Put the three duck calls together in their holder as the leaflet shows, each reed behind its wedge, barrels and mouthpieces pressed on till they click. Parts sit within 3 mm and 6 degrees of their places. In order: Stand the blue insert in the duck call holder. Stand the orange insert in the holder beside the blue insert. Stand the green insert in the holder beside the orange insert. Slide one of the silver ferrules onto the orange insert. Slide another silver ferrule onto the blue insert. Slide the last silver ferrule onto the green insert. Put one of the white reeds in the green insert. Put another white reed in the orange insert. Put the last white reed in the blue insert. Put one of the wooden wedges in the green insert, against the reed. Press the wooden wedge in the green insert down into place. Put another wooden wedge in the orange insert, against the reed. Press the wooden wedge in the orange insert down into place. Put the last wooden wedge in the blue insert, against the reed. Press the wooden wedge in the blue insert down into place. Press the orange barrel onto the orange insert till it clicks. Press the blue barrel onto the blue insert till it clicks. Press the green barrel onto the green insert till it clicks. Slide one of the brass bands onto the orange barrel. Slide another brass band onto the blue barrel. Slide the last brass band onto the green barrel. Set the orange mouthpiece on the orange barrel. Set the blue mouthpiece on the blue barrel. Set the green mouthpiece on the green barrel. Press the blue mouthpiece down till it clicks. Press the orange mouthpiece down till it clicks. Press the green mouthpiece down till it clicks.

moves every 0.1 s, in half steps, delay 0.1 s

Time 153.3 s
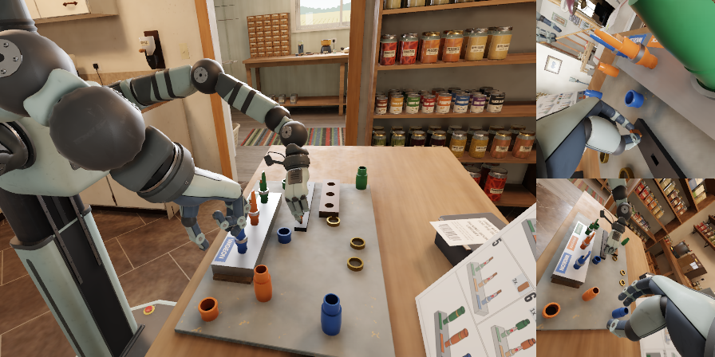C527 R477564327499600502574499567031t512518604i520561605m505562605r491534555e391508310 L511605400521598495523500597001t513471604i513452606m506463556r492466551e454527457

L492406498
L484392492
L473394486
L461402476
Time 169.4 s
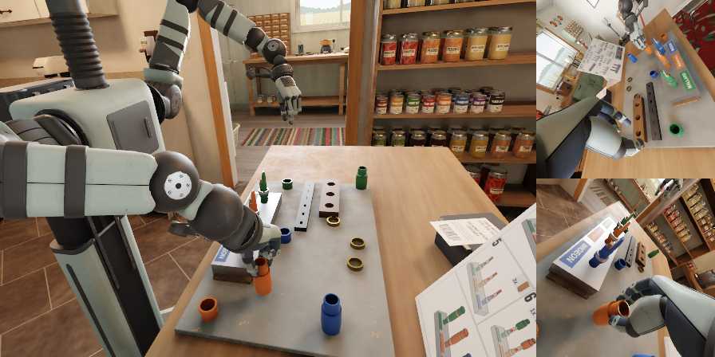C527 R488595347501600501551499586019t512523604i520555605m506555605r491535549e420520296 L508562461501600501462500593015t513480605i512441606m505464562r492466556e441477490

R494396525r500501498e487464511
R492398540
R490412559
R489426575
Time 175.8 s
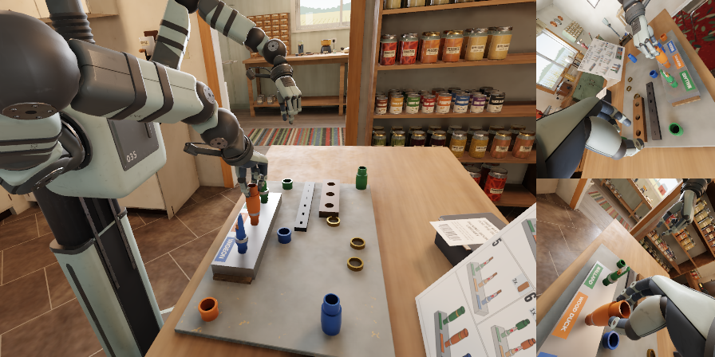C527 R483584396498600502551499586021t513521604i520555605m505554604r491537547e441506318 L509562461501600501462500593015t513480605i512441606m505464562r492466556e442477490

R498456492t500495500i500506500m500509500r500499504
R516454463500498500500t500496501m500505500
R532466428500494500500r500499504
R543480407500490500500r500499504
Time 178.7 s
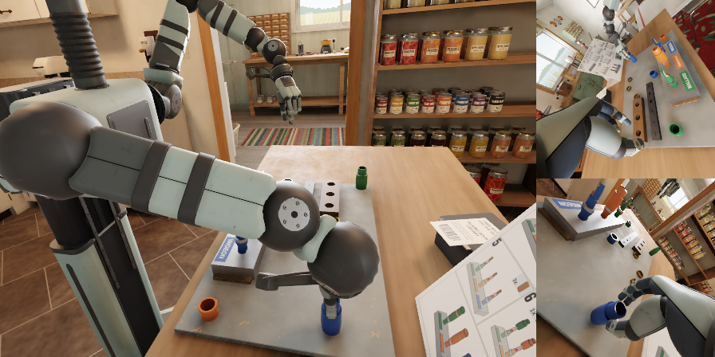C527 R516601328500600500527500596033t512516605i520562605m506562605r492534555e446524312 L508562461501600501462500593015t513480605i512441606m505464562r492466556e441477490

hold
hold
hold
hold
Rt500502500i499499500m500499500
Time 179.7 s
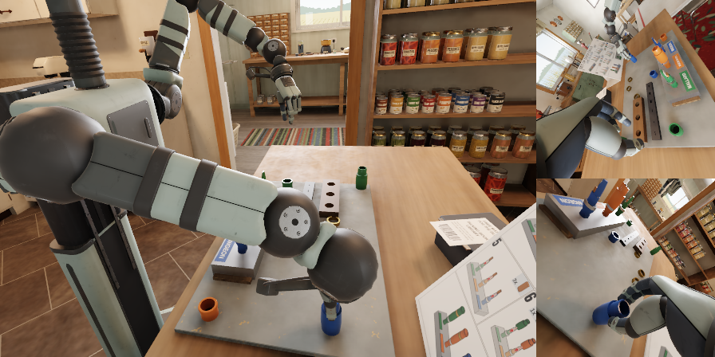C527 R516602328500600500527500596024t512522605i520558605m506558605r492534555e446525312 L508562461501600501462500593015t513480605i512441606m505464562r492466556e441477490

Rt500499500i500496500m500501500
Rt500505499i500500499m499498499
Rt501510497i500499499m499496498r500500498
Rt501508498m500497499
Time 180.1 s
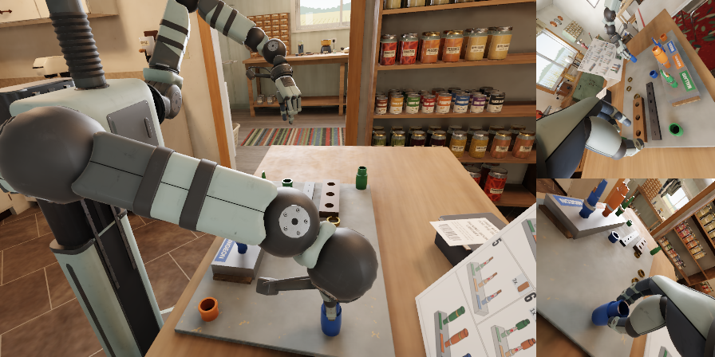C527 R516602328500600500527499596022t512521605i520555605m505556605r492534555e446525312 L508562461501600501462500593015t513480605i512441606m505464562r492466556e441477490

Ri500498500m500496499r500500497
hold
Rr500500498
Rr500500498
hold
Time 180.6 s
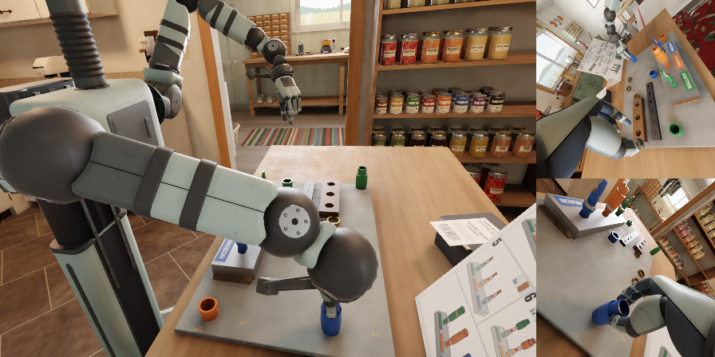C527 R516602328500600500527499596021t513524604i520556605m505557606r492534551e446525312 L508562461501600501462500593015t513480605i512441606m505464562r492466556e441477490

R497496501
R497480501t500505499r500501499
R496458502
R491428506t500505499i499496499m500498499r500501499
R486408512e481456500
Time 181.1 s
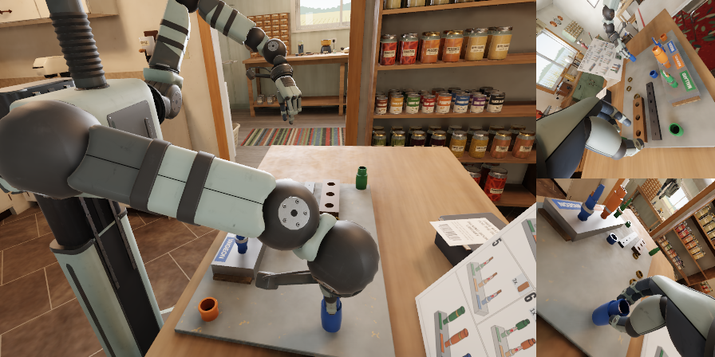C527 R516598328500600500527499596020t513524604i520557605m505555605r492535550e446523312 L509562461501600501462500593015t513480605i512441606m505464562r492466556e441477490

R479400520
R470404531
R457414544
R445430556
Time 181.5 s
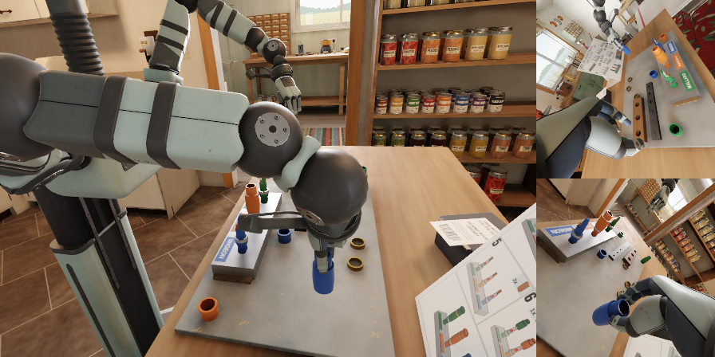C527 R513579332501600500527499596019t512524604i520556605m505555605r492535549e439512312 L508562461501600501462500593015t513480605i512441606m505464562r492466556e441477490

R436450564t501507498
R430466570498500499500i499496499r500501499
R428484573t501508498i499495499
R428496576r500501498
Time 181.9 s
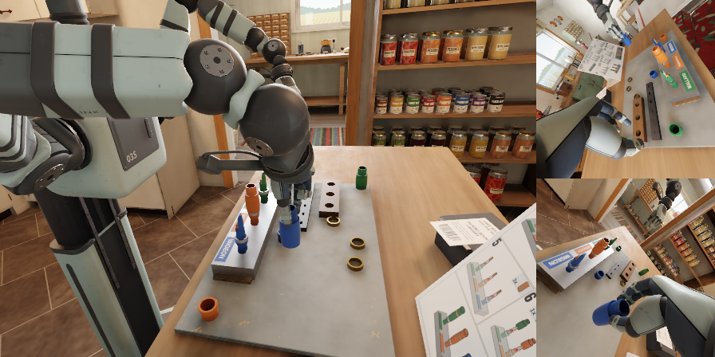C527 R501567345501600500527500596019t513524604i520556605m505555605r492535549e428504308 L508562461501600501462500593015t513480605i512441606m505464562r492466556e441477490

R426504576499500502500e474506482
R427506575
R436508567
R448510555
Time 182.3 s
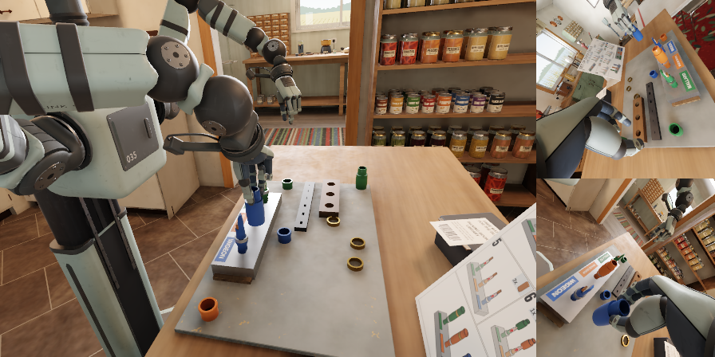C527 R486567361500600499527501596019t513524604i520556605m505555605r491536547e421504304 L508562461501600501462500593015t513480605i512441606m505464562r492466556e441477490

R462514540t501506499
R472514527t500505499i500496499m500499500
R485510514r500499501
hold
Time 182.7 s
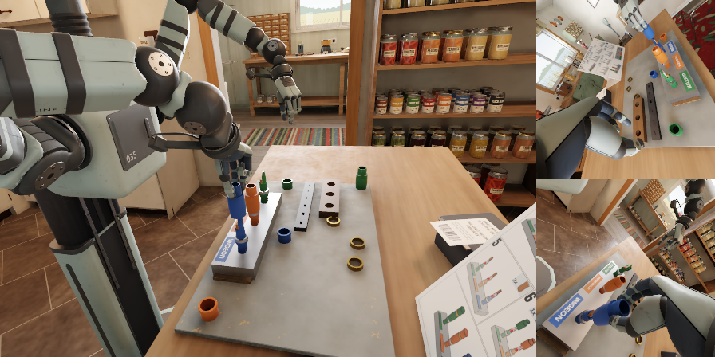C527 R477570371500600500527500596019t512524604i520556605m505555605r492536547e420504303 L508562461501600501462500593015t513480605i512441606m505464562r492466556e441477490

Rt501505499
hold
hold
R501500498505500499500
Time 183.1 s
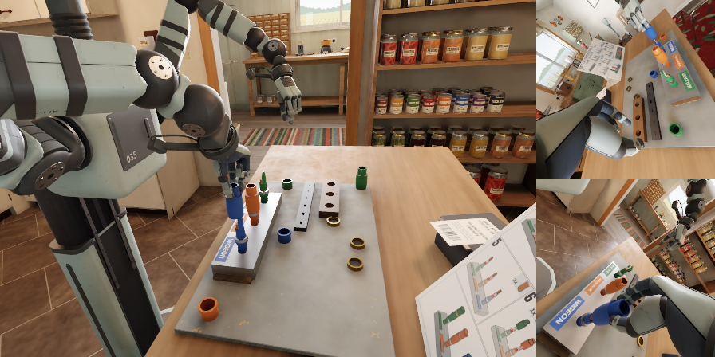C527 R477570371500600500527500596019t512524604i520556605m505555605r492535548e420504303 L508562461501600501462500593015t513480605i512441606m505464562r492466556e441477490

R503502499510500499500
R503502499509500501500
R500502500
R497506501
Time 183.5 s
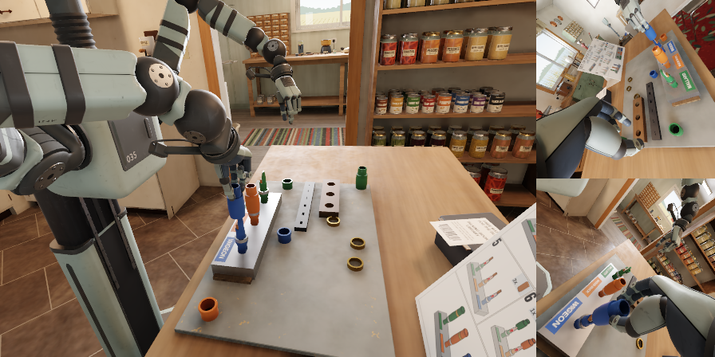C527 R478571371500600505527495596020t512524604i520556605m505555605r492535548e420506302 L508562461501600501462500593015t513480605i512441606m505464562r492466556e441477490

R497512501
R497518501
R497522501
R498522499
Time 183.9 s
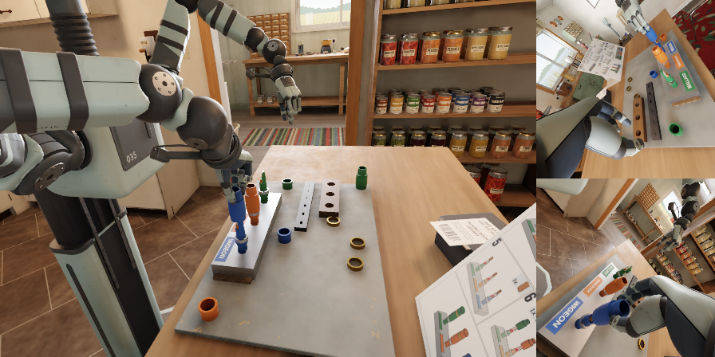C527 R478573371500600505527495596020t512524604i520556605m505555605r492535548e421507302 L508562461501600501462500593015t513480605i512441606m505464562r492466556e441477490

R498522499
R497518501
R497514501
R499514502
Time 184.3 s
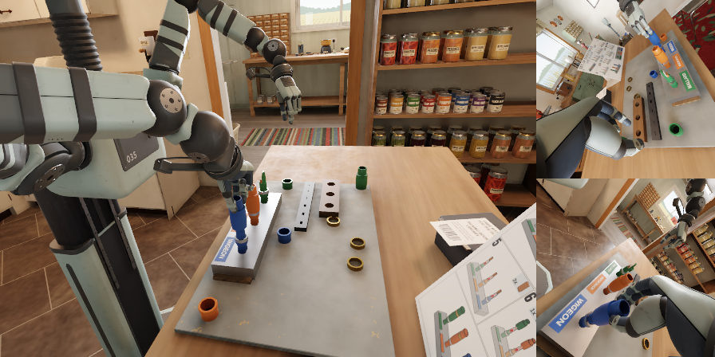C527 R477578371500600505527495596020t512524604i520556605m505555605r492535548e422509301 L508562461501600501462500593015t513480605i512441606m505464562r492466556e441477490

R497514501
R498508499
hold
R498502499t502506499i499496499r500500501
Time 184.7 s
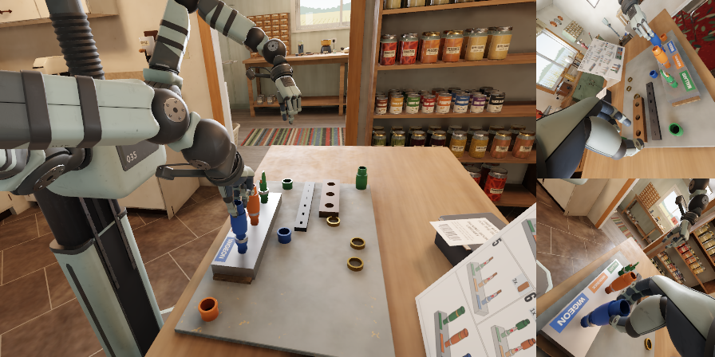C527 R478580371500600505527495596019t512524604i520556605m505555605r492535548e423510301 L508562461501600501462500593015t513480605i512441606m505464562r492466556e441477490

Rt502507499i499495499m500498500
Rt502510497i499494498m500497499r500501500
R497506501t502515495i499491497m500494498
R497510501t502516495r500501499
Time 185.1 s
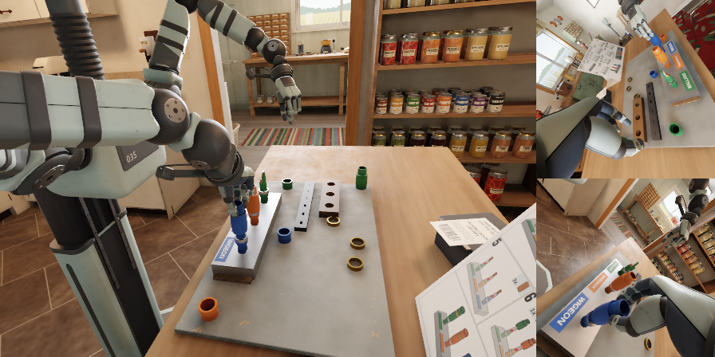C527 R478581371500600505527495596019t513524604i520556605m505555605r492535549e423510301 L508562461501600501462500593015t513480605i512441606m505464562r492466556e441477490

R497512498i498490497m500494498r500500499
R497512498
R497512501m500494498r500500499
R497514501
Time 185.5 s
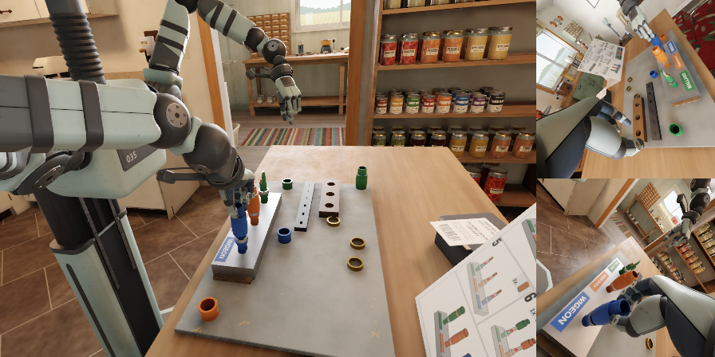C527 R478582371500600505527495596018t513525604i520556605m505554605r492536548e423510301 L508562461501600501462500593015t513480605i512441606m505464562r492466556e441477490

R497516498
R497518498
R497522498
R497524498
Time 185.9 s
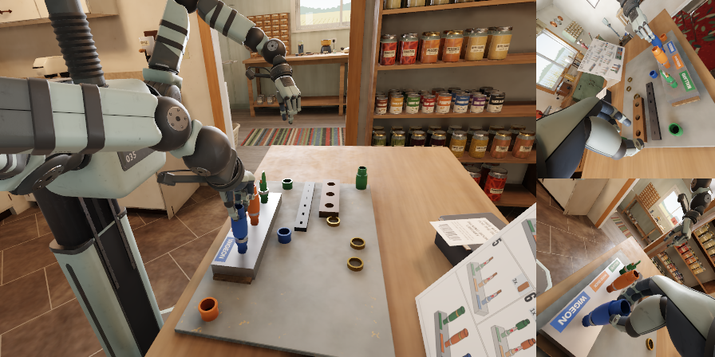C527 R478583372501600505527495596018t513525604i519556605m505554605r492536547e424511301 L508562461501600501462500593015t513480605i512441606m505464562r492466556e442477490

R498522499
R497520498t501516495i499492498m500493498
R497522498
hold
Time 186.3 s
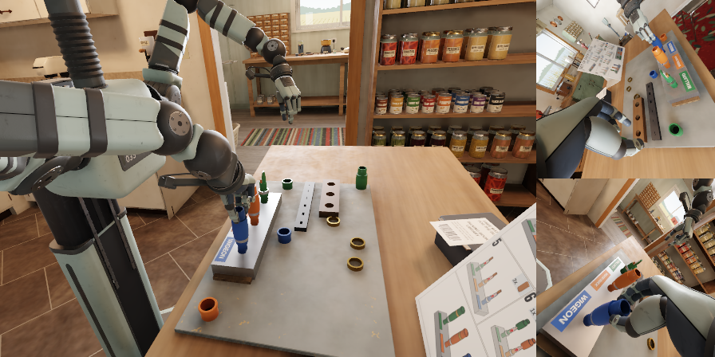C527 R478584372501600505527495596018t513525604i519556605m505554605r492536547e425511301 L508562461501600501462500593015t513480605i512441606m505464562r492466556e442477490

hold
hold
hold
Lt499503501i501496501m500500504
Lt499513501i501486501m499496519
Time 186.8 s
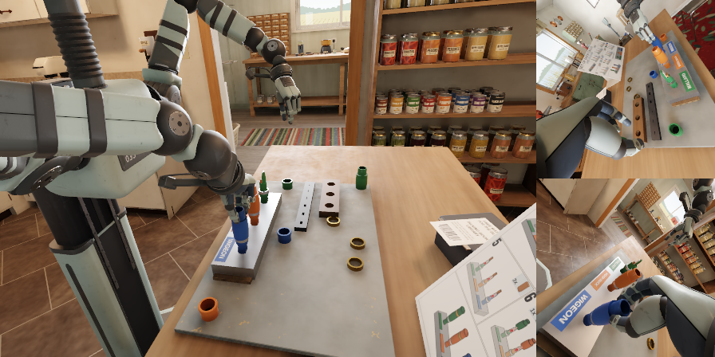C527 R478584372501600505527495596018t513524604i520556605m505554604r492536547e425511301 L508562461501600501462500593015t513480605i512441606m505464562r492466556e442478490

Lt500523500i503478500m498477537
Lt500526498i505477498m499456537
Lt500519497i505484497m500453523
Li505492498m502469506
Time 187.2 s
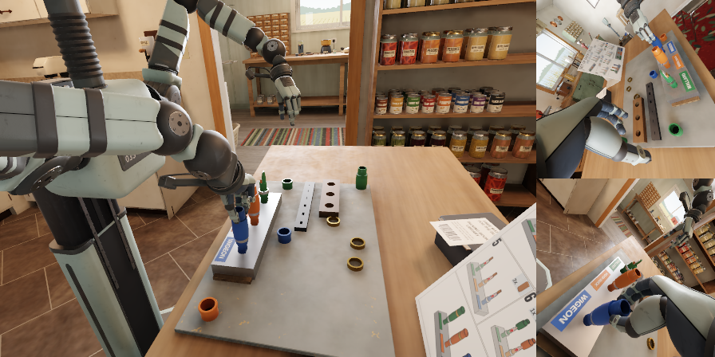C527 R478584372501600505527495596018t513524604i520556605m505554604r492536547e425511302 L508562461501600501462500593056t513500606i515419606m504444599r492466556e442478490

Lt500504499m502484500
hold
Lm500497500
Rt501513497i500494499m500495499 L505498499t500499501i500502501m500502500
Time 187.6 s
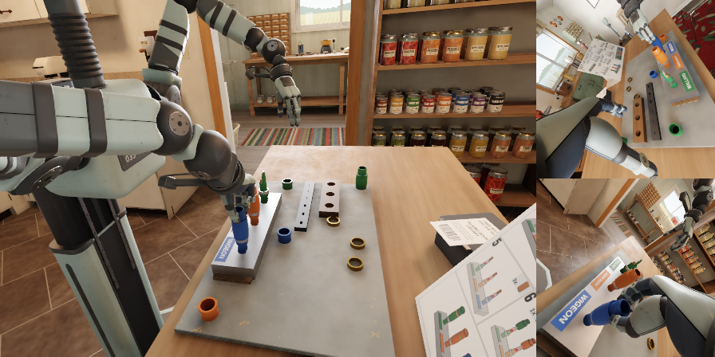C527 R478584372501600505527495596018t513524604i520556605m505554604r492536547e425511302 L508562461501600501462500593081t512510603i520412605m505411605r492466556e442478490

R497518498t500504499i500498499m500498499 L523490493t500495501i500506501m500506500
R497514498t500499500i500501500m500501500 L547482484t500492501i500509501m500509500
R498510499 L576484476t500490501i500510500m500510500
R498506499t500499500i499501500 L593490470t500490501i500510500m500511500
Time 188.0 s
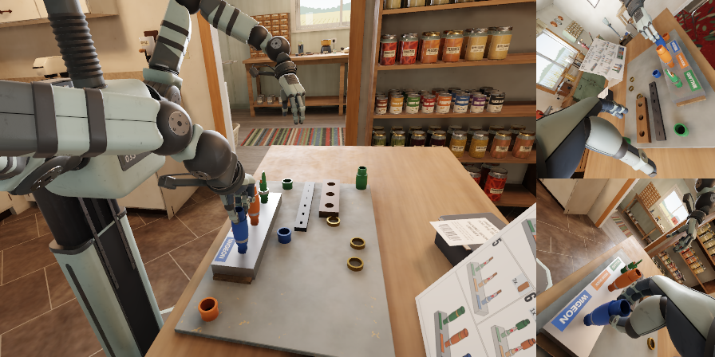C527 R478585371501600505527495596019t513524604i520556605m505554604r492536547e425511302 L513560459501600501462500593077t512507604i520418606m505416605r492466556e445479489

R497502498t500499500i500501500m500502501 L600496467498502499500i500510500m500511500
R496496500t500497500i500504500m500504501 L601498465498504499500i500510500m500511500
R495478501t500494500i500506500m500508501r500499502 L600508467t500497499i500510500m500511500
R496454500500502500500t500494501m500509501r500499504 L599520469498502499500t500494499i500504500m500505500
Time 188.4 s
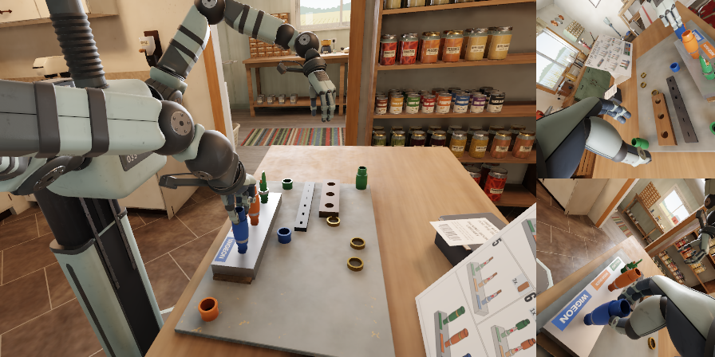C527 R478584371500600505527495596023t513522604i520558605m505556604r492536547e424511301 L534559453501600501464500593054t512496606i520431606m505430605r492466556e461487486

R496426491500512500500i500502501m500504501r500499504e468480495 L588540471498502499500t500492500i500504500m500505500
R496410479498524499500r500499505e454480491 L577560474t500492500
R495412455497532501500i500499500m500499500r500499504 L559580480499502497500t500501500m500501500
R496430430497536501500r500499504 L542590485499502497500t501486497i499509498m500508497r500500499
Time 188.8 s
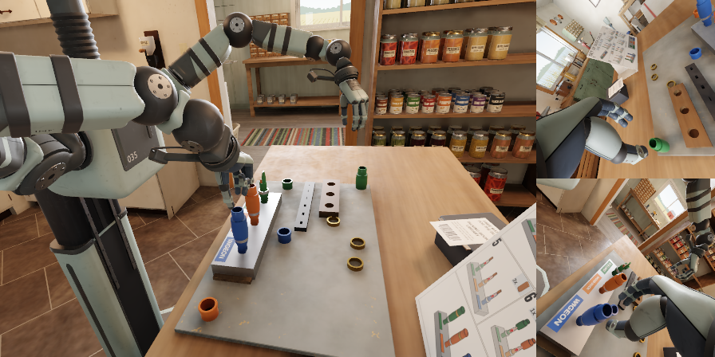C527 R478571369501600505535495594034t513516605i520563606m505563606r492535552e417507300 L553567446500600500465500594040t512489605i520437606m505437606r492466556e478504481

R498454410499538502500 L524590491t500499500i500501500m500501500r499500500
R497474400499538502500 L513580494t500497500m500499500r499500500
R498490396497538501500 L505562496r500500501
R497498397497534501500 L501542498t500499500i500498500
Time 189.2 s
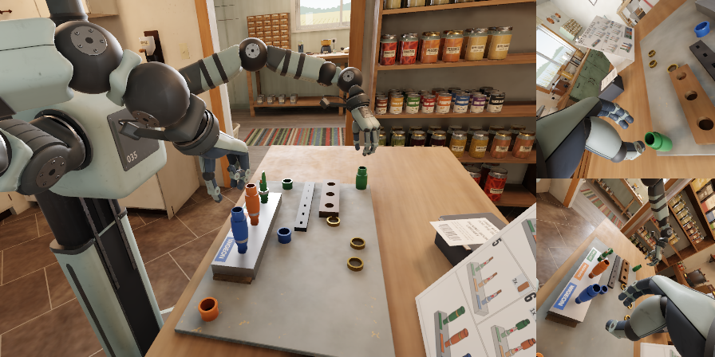C527 R478560352501600503559497581034t513516605i520562605m505562605r492534555e404508296 L560585444501600500466500594032t512484605i520440606m505440605r491466555e485520478

R499504406497526501500 L497522501r501500500
R499508420497518501500
R498514442
R498518461500504500500
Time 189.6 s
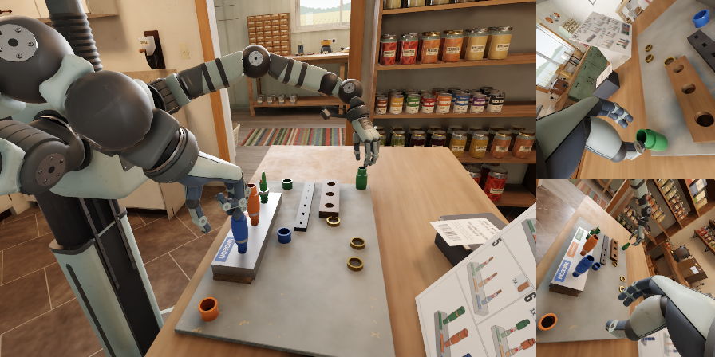C527 R478561332501600502573498568034t513516605i520562605m505562605r492534556e396514292 L560591444501600500466500594033t513484605i520438606m505438605r492466556e487523478

R500512481
hold
hold
L496500502
